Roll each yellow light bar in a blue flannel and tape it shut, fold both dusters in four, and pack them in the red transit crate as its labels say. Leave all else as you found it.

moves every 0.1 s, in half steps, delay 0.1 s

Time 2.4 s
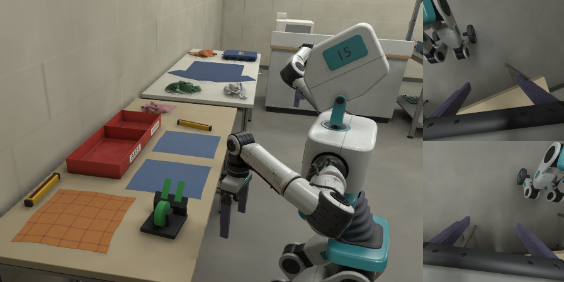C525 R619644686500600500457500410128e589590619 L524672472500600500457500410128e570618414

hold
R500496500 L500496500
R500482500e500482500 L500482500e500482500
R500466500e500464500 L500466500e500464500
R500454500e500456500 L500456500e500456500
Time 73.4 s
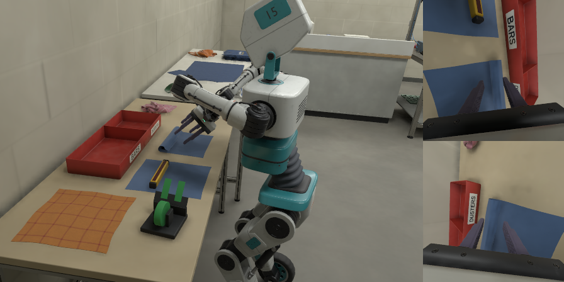C525 R475680677433574511573568488053e567603721 L470680642433574510427433512053e476599577

R496504500494500464500 L494504500496500464500
R496502500494500464500 L494502500494500464500
R496502500496500464500 L496502500494500466500
R498502500496500464500 L496502500494500466500
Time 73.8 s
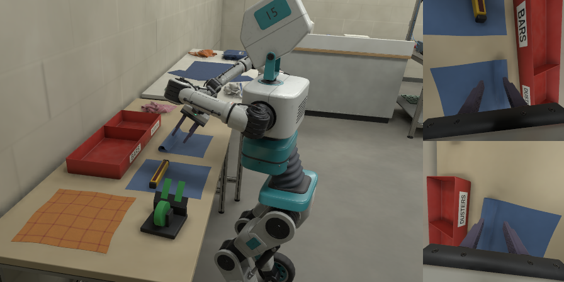C525 R474680677455589507588545486053e558596716 L469680642456589507412455514053e472601569

R498500500494500464500 L496502500496500466500e491510485
R498502500494502464500 L496500502496500466500
R498502500494500464500 L494498500494500464500
R498500500494500466500 L494500500494500464500
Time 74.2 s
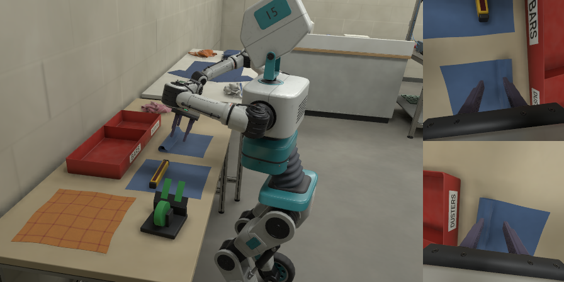C525 R473680677478597504596522485053e551595711 L468680642478597504404477515053e470603567

R498498500494500468500e452506463 L496498502496500468500
R498498498497500480500 L500498500497500482500
hold
L502500500500500500500
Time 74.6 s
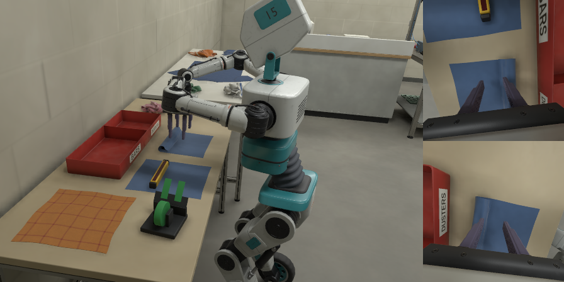C525 R473680677500600500599500485053e541596704 L467680642500600500401500516053e470608568

hold
R496502502 L494502500
R476504503500504500500 L472504504500502500500
R456508507500506500500 L450508509500506500500
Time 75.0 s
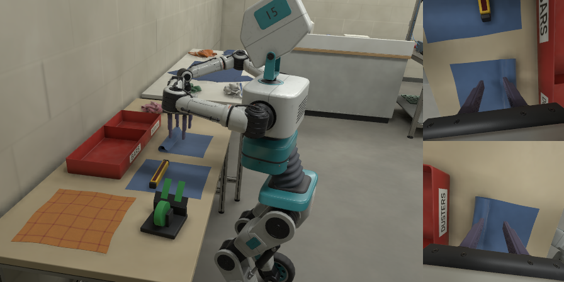C525 R472680677500600500599500484053e539597703 L466680642500600500401500516053e470609568

R452514507500506500500 L444514509500506500500
R460518506500506500500 L452516507500506502500
R472520506 L466520506
R482524503502502502500 L480524503502502502500
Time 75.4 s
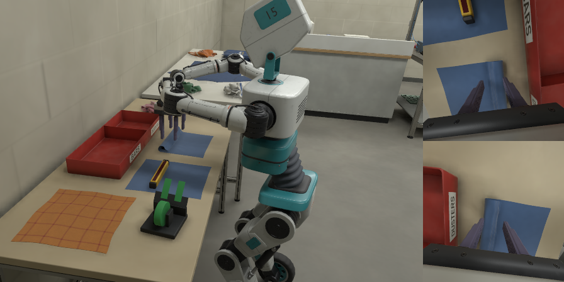C525 R463684678501600499598499479053e533602697 L455683644500600500402500520053e471612572

R492526502 L492528502
R498528500 L498528500500500500500
R500518500 L500518500
hold
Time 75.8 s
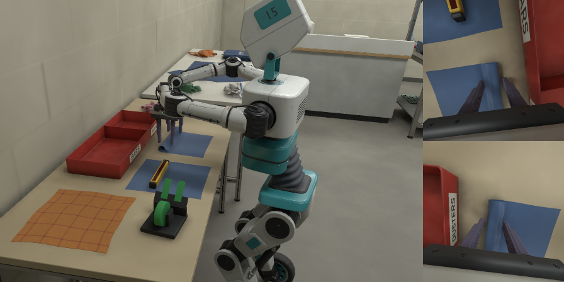C525 R461689679500600500598500479053e532605697 L454689645500600500402500521053e471615572

hold
R500498500500500500497 L500500500500500500497
hold
R500500500
